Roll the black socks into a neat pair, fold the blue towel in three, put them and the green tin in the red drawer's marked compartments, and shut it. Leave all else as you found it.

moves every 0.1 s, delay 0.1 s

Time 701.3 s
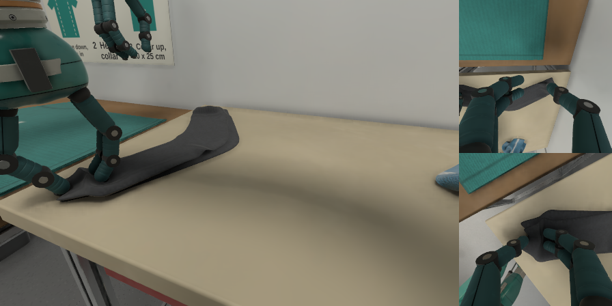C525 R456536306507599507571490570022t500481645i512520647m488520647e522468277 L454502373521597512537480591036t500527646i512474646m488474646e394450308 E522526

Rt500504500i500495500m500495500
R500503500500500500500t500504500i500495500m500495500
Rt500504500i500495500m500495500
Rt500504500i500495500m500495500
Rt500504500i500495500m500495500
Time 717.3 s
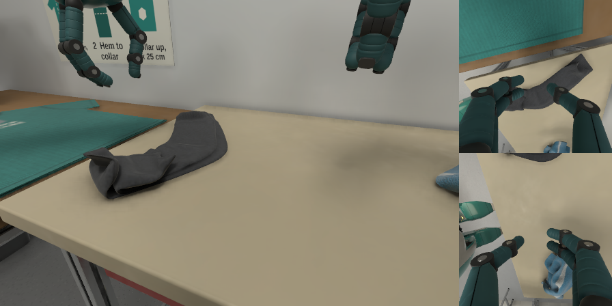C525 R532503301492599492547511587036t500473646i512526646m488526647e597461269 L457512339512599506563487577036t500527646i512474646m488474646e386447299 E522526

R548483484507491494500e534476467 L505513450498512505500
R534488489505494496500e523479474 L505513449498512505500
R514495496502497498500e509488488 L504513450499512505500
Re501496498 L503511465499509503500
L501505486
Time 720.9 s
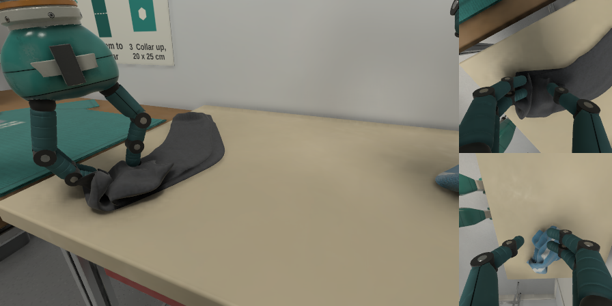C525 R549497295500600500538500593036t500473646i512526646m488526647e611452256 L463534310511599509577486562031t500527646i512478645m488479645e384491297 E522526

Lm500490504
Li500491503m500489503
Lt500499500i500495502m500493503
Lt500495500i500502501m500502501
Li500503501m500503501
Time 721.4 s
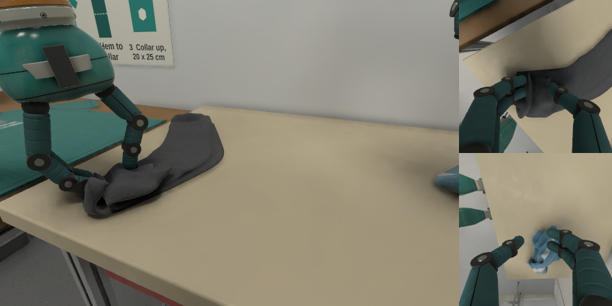C525 R549497295500600500538500593036t500473646i512526646m488526647e611452256 L463534308511599509577486563032t500527646i512478646m488478646e386500294 E522526

L499505499t500495500i500503501m500504501
Lt500495500i500503501m500503501
Lt500495500i500503501m500503501
Lt500494500i500503501m500503501
Lt500494500i500503501m500503501
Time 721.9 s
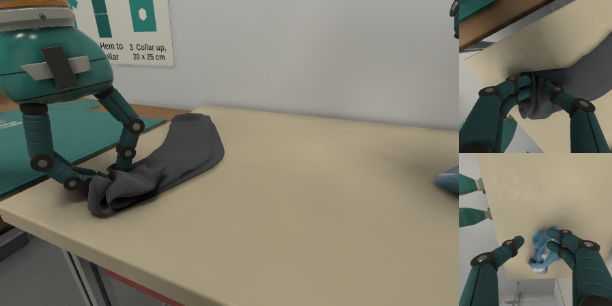C525 R549497295500600500538500593036t500473646i512526646m488526647e611452256 L463535308510599509577486563018t500520646i512485646m488485645e386500294 E522526

Lt500494500i500503501m500503501
Lt500494499i500503501m500503501
Lt500493499i500503501m500503501
Lt500493499i500503501m500503501
Lt500496500i500504501m500503501
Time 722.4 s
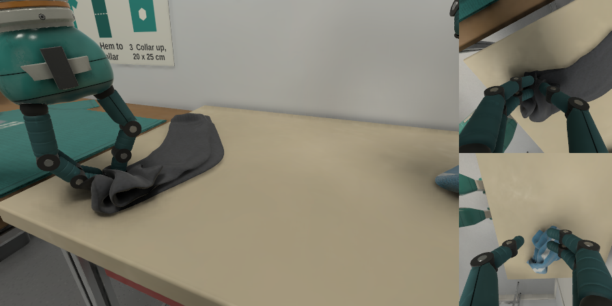C525 R549497295500600500538500593036t500473646i512526646m488526647e611452256 L463535308511599509577486563006t500514646i512490646m488490646e386500294 E522526

Lt500499499i500504500m500504500
Li500505500m500505500
Li500506500m500505500
Lm500505500
Lt500497499i500505500m500505500
Lt500497499i500501500m500505500
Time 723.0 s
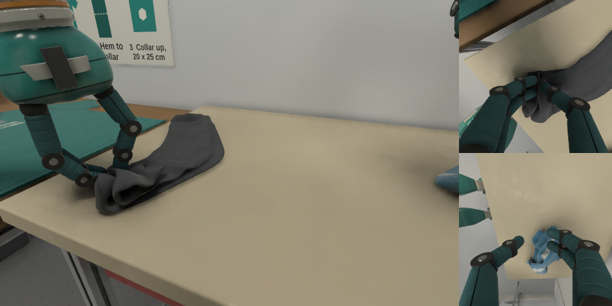C525 R549497295500600500538500593036t500473646i512526646m488526647e611452256 L463534308511599509577486563004t500516647i512495647m488495647e385500294 E522526

Lt500493498i500503499m500502499
Lt500488495i500506497m500505497
Lt500484493i500510495m500508495
Lt500484493m500508496
Lt500485494i500509496
hold
L502499501496499504500e508495512
L503492503491497509500e519486527
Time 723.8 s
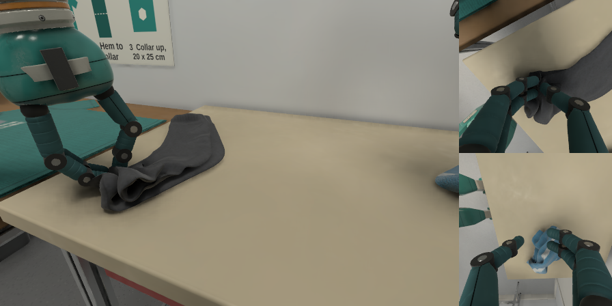C525 R549497295500600500538500593036t500473646i512526646m488526647e611452256 L463535308511599509577486563000t500515646i512497646m488497646e385500294 E522526

L504487505489496512500e525482532
L505485506489496513500e527480531
L506486506489496513500e528482528
L506487506488496512500e527484524
L506490508488495512500e525485520
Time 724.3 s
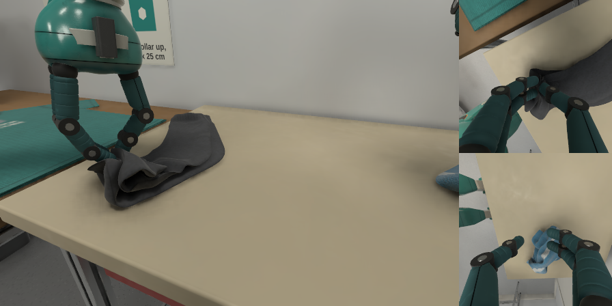C525 R549497295500600500538500593036t500473646i512526646m488526647e611452256 L464528310490599491572513568000t500513646i512497646m488497646e398491309 E522526

L507492509488494511500e524482518
L509495510488494511500e524480517
L509497511488494510500e524481515
L509499512488493510500e524482513
L509502512488493510500e525484512
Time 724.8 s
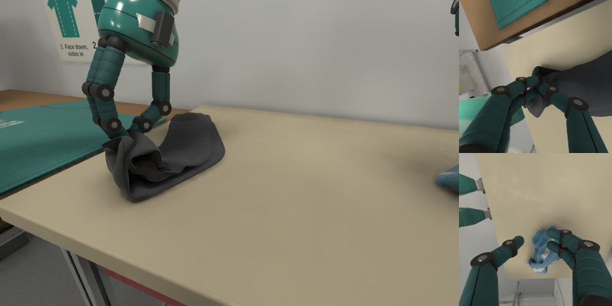C525 R549497295500600500538500593036t500473646i512526646m488526647e611452256 L468524313474591469560541569000t500513645i512497646m488496646e412481319 E522526

L510505514488493510500e528486511
L512508516488494509500e532488511
L513511517488494509500e536490510
L513514517487494509500e541492508
L509510513491495506500e532494505
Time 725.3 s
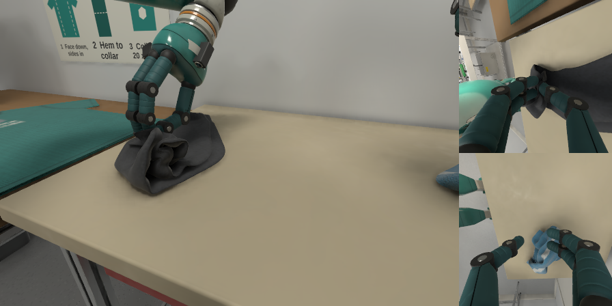C525 R549497295500600500538500593036t500473646i512526646m488526647e611452256 L474527321463573442540569561000t500512645i512497646m488496646e428474325 E522526

L504505505
L500502500
hold
hold
Lt500488495
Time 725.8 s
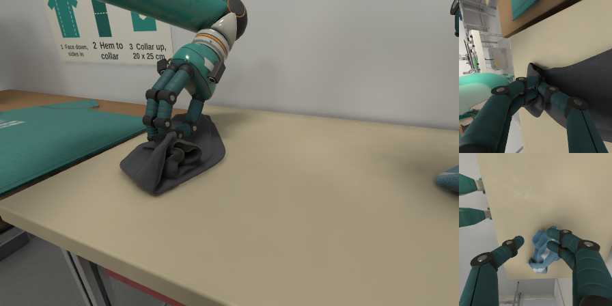C525 R549497295500600500538500593036t500473646i512526646m488526647e611452256 L476530324462566435534575556000t500512645i512497646m488496646e436473326 E522526

Lt500494497i500502498m500502498
Lt500506499i500488500m500488500
Lt500514500i500479500m500479500
Lt500517500i500477500m500478500
Lt500512501i500484501
Li500492500m500493500
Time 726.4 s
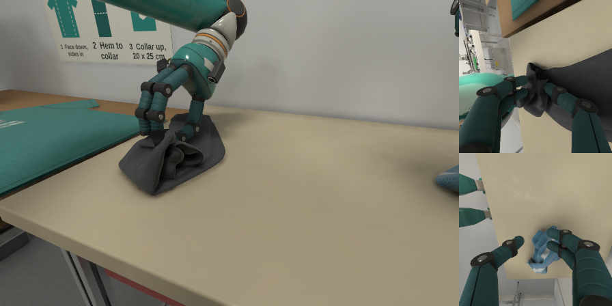C525 R549497295500600500538500593036t500473646i512526646m488526647e611452256 L476530324462566435534575557031t500525645i512477646m488477646e436473326 E522526

Li500498500
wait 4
L500500501
L502497503503501499500
L503494505506503497500e497486500
L504488506509505493500e494474500
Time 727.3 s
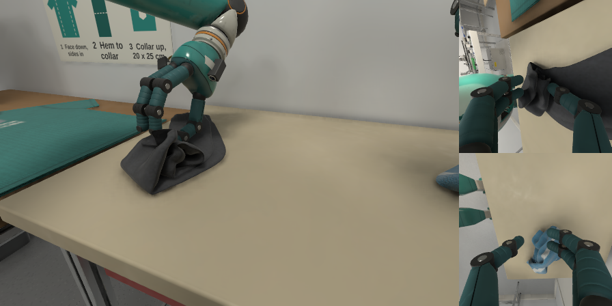C525 R549497295500600500538500593036t500473646i512526646m488526647e611452256 L477529325462568438535573558038t500528646i512473647m488473646e436472326 E522526

L504484506512506491500e488466498
L502481503514507490500e482467496
L499483499514507490500
L494486495515505489500
L489491491515502489500
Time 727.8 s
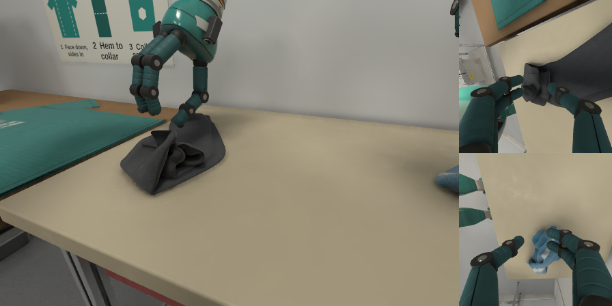C525 R549497295500600500538500593036t500473646i512526646m488526647e611452256 L478521327469587460554550568038t500528646i512473647m488473646e429457325 E522526

L485495488514501488500
L484498486514501488500
L483499485514501488500
L482500484514500488500
L482500484514500488500
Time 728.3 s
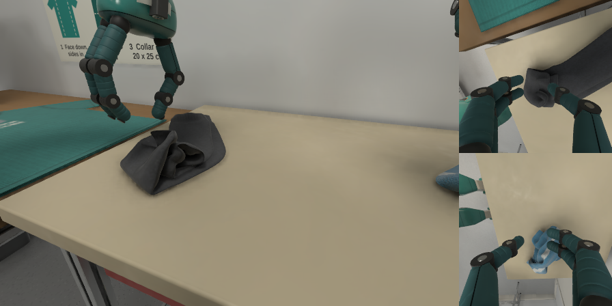C525 R549497295500600500538500593036t500473646i512526646m488526647e611452256 L470520320490599487563517576038t500528646i512473647m488473646e406451316 E522526

L483500486513501489500
L490499491508501493500
L496500496503500498500
hold
hold
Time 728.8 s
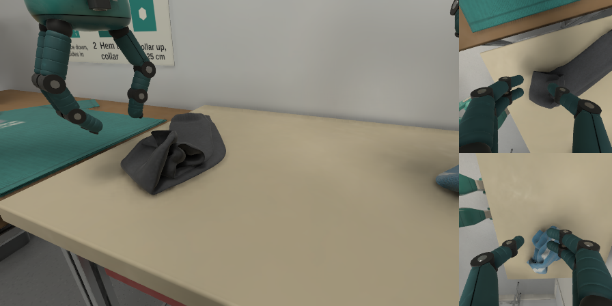C525 R549497295500600500538500593036t500473646i512526646m488526647e611452256 L464520316503600503564496577038t500528646i512473647m488473646e390448304 E522526

hold
Le499506501
Le497510501
Le499513502
Le499513502
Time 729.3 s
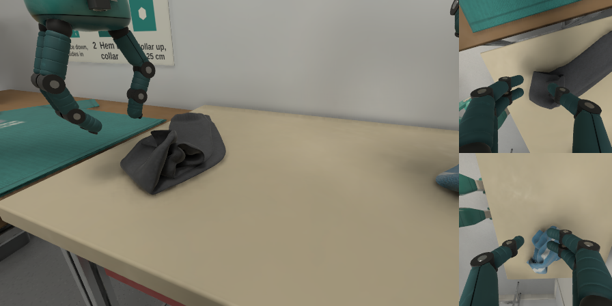C525 R549497295500600500538500593036t500473646i512526646m488526647e611452256 L464520316502600503564496577038t500528646i512473647m488473646e390450304 E522526

L501500500e498513502
Le498514502
Le497516501
Le498518501
Le498521501
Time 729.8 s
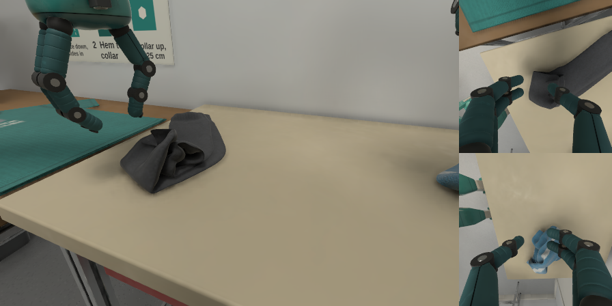C525 R549497295500600500538500593036t500473646i512526646m488526647e611452256 L464519316502600503564496577038t500528646i512473647m488473646e389457305 E522526

Le499526502
Le500533503
Le501530502
L500500500500500500500t500502500i500498500m500498500e501526501
L508508500503502497500t500504500i500496500m500496500e505526502
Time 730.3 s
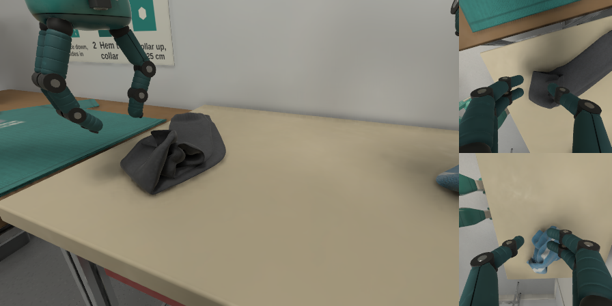C525 R549497295500600500538500593036t500473646i512526646m488526647e611452256 L464519316502600503564496577038t500528646i512473647m488473646e389469306 E522526

L519518501507505494500
L526523504508507492500
L527523507508507492500
L519522506506505494500
L509519502504503497500
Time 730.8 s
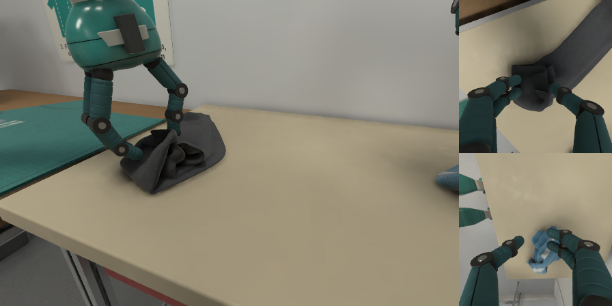C525 R549497295500600500538500593036t500473646i512526646m488526647e611452256 L476529318515598514570480569046t500532646i512469647m488469646e393482307 E522526

L500513494
L496506487
L494504483
L494504483i500497501m500497501
L495504488i500496501m500496502
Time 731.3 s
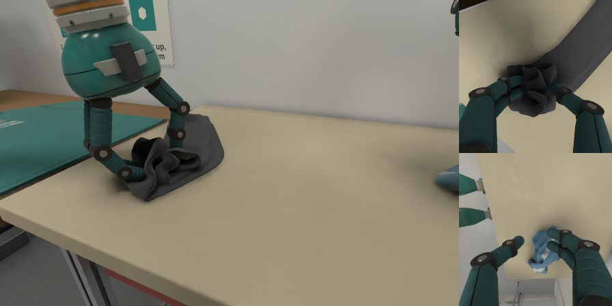C525 R549497295500600500538500593036t500473646i512526646m488526647e611452256 L475533314516597516570477567043t500532646i512473646m488472645e392485306 E522526

L497503494i500494502m500495502
Li500493502m500493502
Li500492502
Li500492502m500492502
L499504501t500497500i500499502m500499502
L504506513t500495500i500503501m500503501
